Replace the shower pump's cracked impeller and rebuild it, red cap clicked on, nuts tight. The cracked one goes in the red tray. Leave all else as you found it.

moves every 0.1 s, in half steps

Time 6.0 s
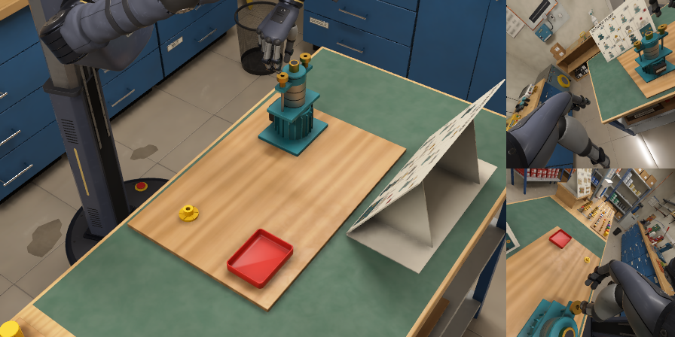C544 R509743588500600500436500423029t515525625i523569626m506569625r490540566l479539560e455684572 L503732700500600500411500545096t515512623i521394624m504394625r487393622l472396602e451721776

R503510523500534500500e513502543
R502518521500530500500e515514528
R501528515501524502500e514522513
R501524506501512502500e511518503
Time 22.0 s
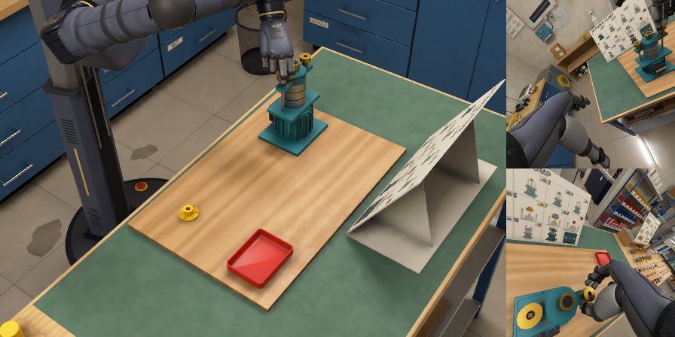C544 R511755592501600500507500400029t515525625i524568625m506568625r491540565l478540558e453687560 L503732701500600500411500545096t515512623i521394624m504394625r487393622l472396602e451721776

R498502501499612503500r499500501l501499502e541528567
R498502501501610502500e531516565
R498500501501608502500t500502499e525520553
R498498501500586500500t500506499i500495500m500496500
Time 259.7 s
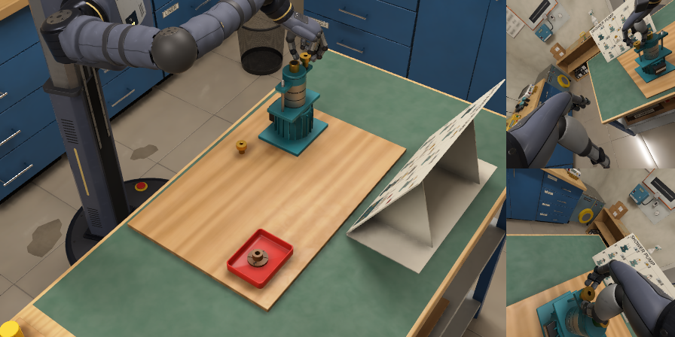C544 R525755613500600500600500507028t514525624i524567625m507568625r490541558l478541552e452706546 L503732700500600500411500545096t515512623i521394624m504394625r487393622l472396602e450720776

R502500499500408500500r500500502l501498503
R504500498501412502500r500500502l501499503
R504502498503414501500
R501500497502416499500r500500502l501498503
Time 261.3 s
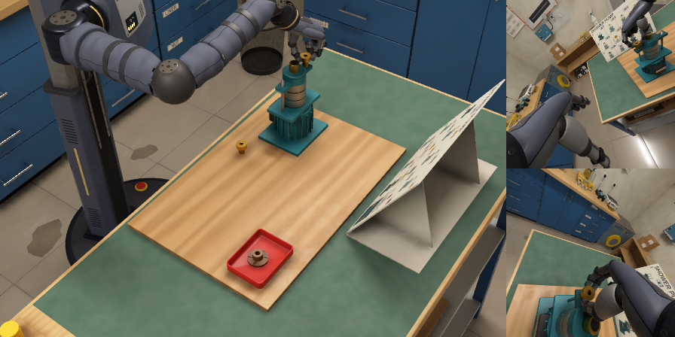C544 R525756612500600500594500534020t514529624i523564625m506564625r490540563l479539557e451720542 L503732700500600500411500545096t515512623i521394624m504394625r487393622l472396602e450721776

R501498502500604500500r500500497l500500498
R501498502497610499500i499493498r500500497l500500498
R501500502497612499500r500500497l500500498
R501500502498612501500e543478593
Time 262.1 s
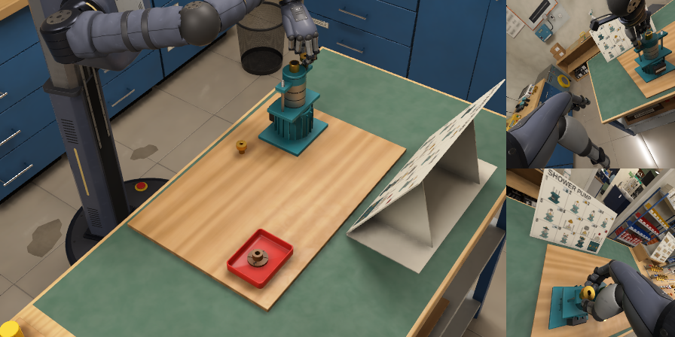C544 R525756612501600501528500404020t514529624i523564625m506564625r490541557l479541552e465705576 L503732700500600500411500545096t515512623i521394624m504394625r487393622l472396602e450721776

R500498500498548501500t500499500i500500499m500500499r500499501l500499501
R500500500500488500500t500498500i500501500m500501500
R500500500501430502500t501498500i500502500m500502500e484476443
R497498499501398502500m500501500
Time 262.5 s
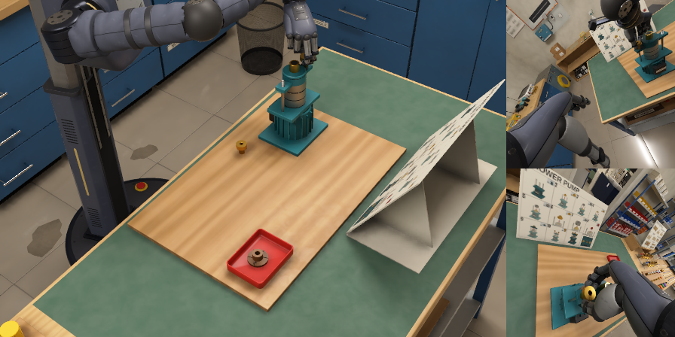C544 R526756613500600500532500405024t514527624i523566625m506566625r491540558l478540553e464704576 L503732700500600500411500545096t515512623i521394624m504394625r487393622l472396602e450721776

R497498499500390500500
R500500500500390500500
R500500500500392500500e459504406
R499500498502390499500
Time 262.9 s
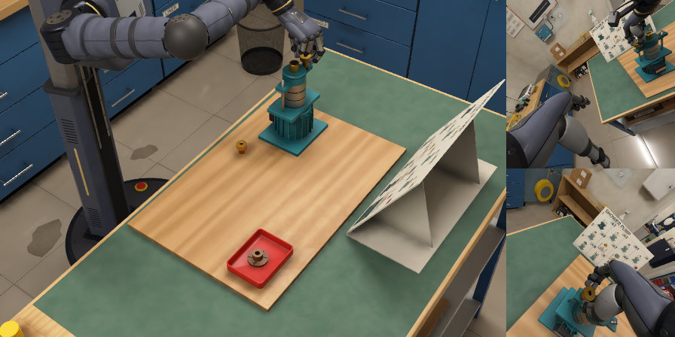C544 R525756613500600499592500460025t514526624i523567625m506567625r491540558l478540553e457703555 L503732700500600500411500545096t515512623i521394624m504394625r487393622l472396602e450721776

R499498498502390499500m500501500
R499500498502398499500e468526442
R502500499502408499500r500500502l500500502
R502500499501414502500t500499500i500501500m500501500l501500504
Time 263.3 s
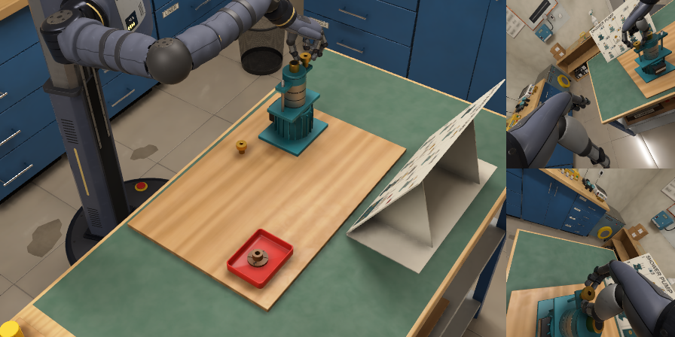C544 R525756613500600499593500536026t514526624i523567625m506568625r491540559l478540553e450709542 L503732700500600500411500545096t515512623i521394624m504394625r487393622l472396602e450721776

R502500499501416502500r500501504
R504500498502418499500i500502500l500500504
R502500499502414499500t501499500r499501503l500500502e523562524
R500500500500406500500r499500502l500500502e538574552
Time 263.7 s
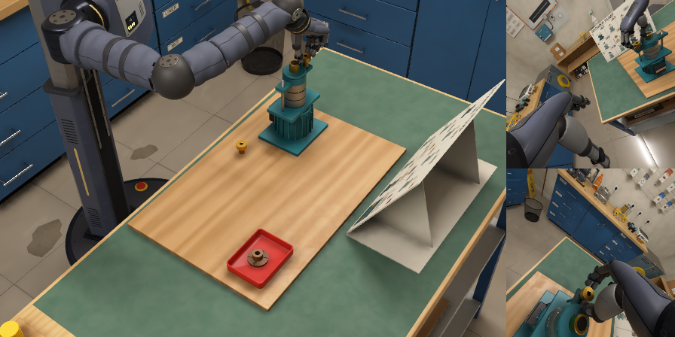C544 R525755612500600500554500584028t515525624i523569625m506568625r490541563l479540558e452720544 L503732700500600500411500545096t515512623i521394624m504394625r487393622l472396602e450721776

R500502500500412500500t501504500i500496500m500495500r500500503
R500504500500440500500
R498500501500470500500i500496500m500495500
R498500501500488500500t500501500i500501500m500499500
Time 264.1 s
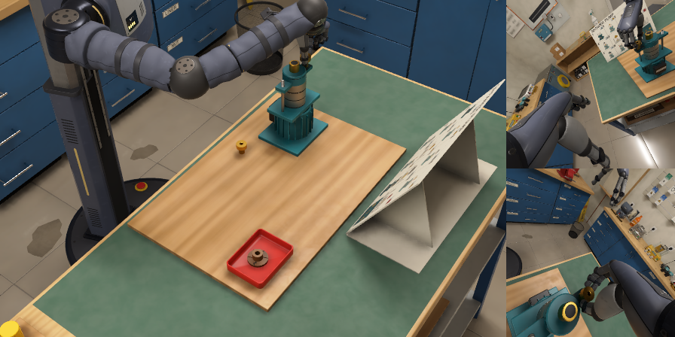C544 R525756612500600500510500599023t516526624i523565625m506564625r490541566l479540559e458726553 L503732700500600500411500545096t515512623i521394624m504394625r487393622l472396602e450720776

R500500500t500508498i500498499m500497498r500500499l500500499
Rt501514496i499495498m500494497r500500497l500500497
Rt501517495i499493498m500493497
Ri499495499r500500497l501501498
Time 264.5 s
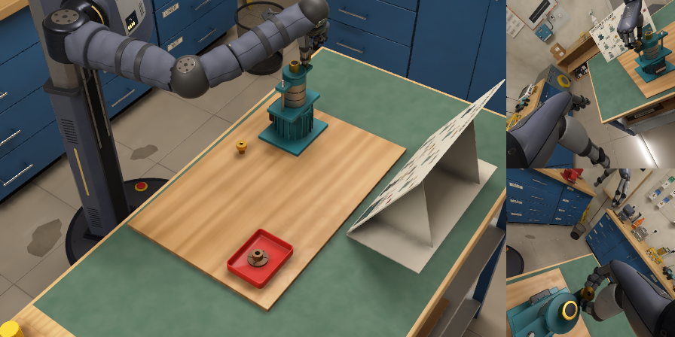C544 R525756612500600500508500600020t516528624i523563624m506564625r490541563l478540557e459726554 L503732700500600500411500545096t515512623i521394624m504394625r487393622l472396602e450720776

R500498500500504500500m499492497r500500497l501501498
R500500500500534500500i500495499l501501498
R501500502498574501500r500500497l500500498
R500500500500594500500l500500498
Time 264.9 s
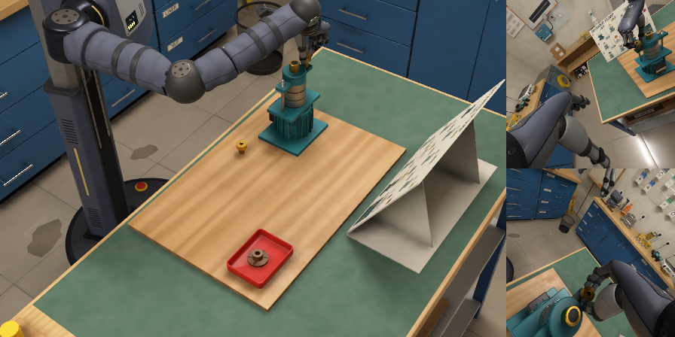C544 R525756612500600499535501594020t516528624i524563624m506563625r491541560l479541554e455726548 L503732700500600500411500545096t515512623i521394624m504394625r487393622l472396602e450720776

R500500500502594499500r499501497l500500498e468472456
R500500500500592500500
R500500500500592500500r500501498l500501498e494476492
R500500500500592500500
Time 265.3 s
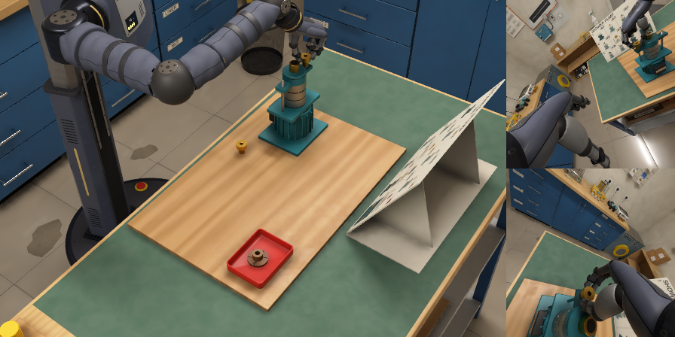C544 R525756612500600499587500549019t516529624i524563625m506564625r490541557l479541552e451720542 L503732700500600500411500545096t515512623i521394624m504394625r487393622l472396602e450721776

R500500500501598502500
R500500500501606502500m500492497r499501499
R501500502500612500500
R501500502498612501500e541474580
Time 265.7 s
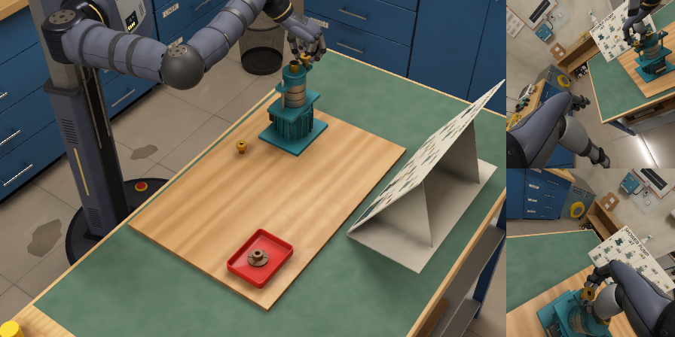C544 R525756612500600501596500474019t515529624i524563625m506564625r490542556l478542551e457716551 L503732700500600500411500545096t515512623i521394624m504394625r487393622l472396602e450721776

R498500501498612501500e540470592
R498500501498612501500e534454602
R498500501499610503500e523438607
R498498501499608503500t501512497m500493498r500501500e519462607
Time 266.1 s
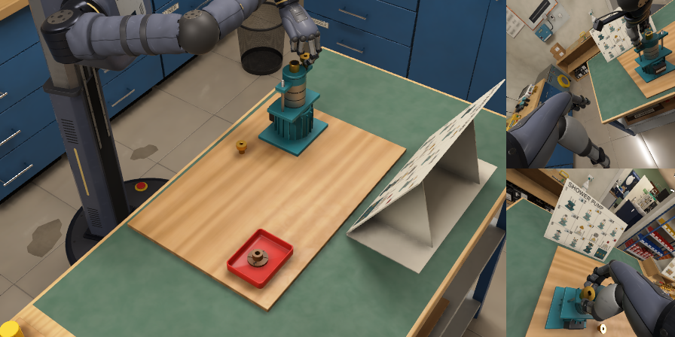C544 R525756612500600500545500411019t515529624i524563625m506564625r490542556l478542551e464706571 L503732700500600500411500545096t515512623i521394624m504394625r487393622l472396602e450721776

R498498501500582500500t500505499i499498499m500497499
R498500501500544500500t500499500i500501500m500500499r500499500
R498500501501486502500t500498500i500502500m500501500r500499500
R498498501501434502500t500497500i500502500m500502500e483466448
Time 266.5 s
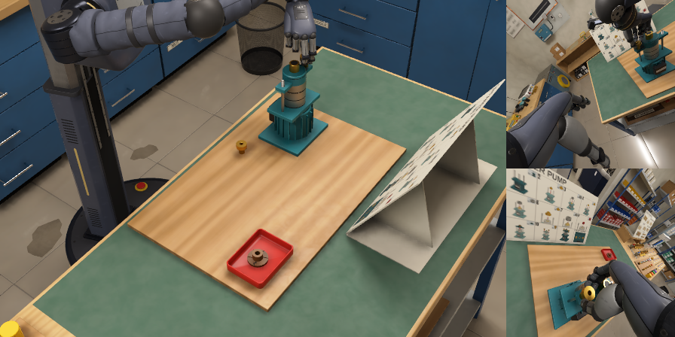C544 R525756613500600500515500401023t515528624i524565625m506566625r490542556l478542551e465706580 L503732700500600500411500545096t515512623i521394624m504394625r487393622l472396602e450721776

R497498499500410500500t500498500e472452427
R497500499500404500500
R499500498502404499500
R502498499502404499500
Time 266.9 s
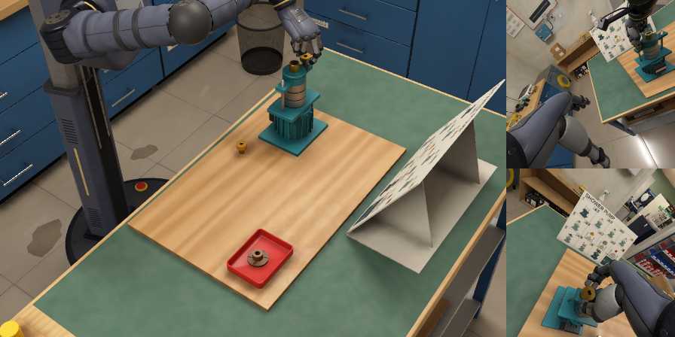C544 R525756613500600500576500435026t515526624i524566625m506567625r490542556l478542551e459700563 L503732700500600500411500545096t515512623i521394624m504394625r487393622l472396602e450721776

R500500500500404500500i500501500m500501500r500500501l500500501
R498500501501406502500r500500503l500500503
R499500498503406501500r500500503
R501498497502404499500i500501500r500500503l500500503e471532443
